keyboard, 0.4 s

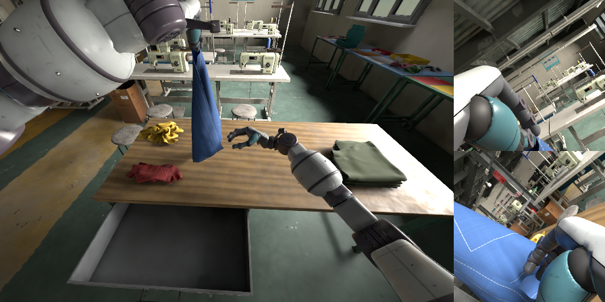R 32 492 557, -93 17 -32, -32 0 95, 45, tips 22 26 153, 30 91 155, 5 91 155. L -95 101 576, 1 76 65, -1 65 -76, 0, tips 18 -56 152, 30 -65 155, 3 -62 156. Base. Head 0 45. Camera 1471, 0 71 71, 100 0 0

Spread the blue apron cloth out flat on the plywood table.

R> a13 f17 s3 x4 thumb 0 1 0 index 0 -2 0 middle 0 -3 0
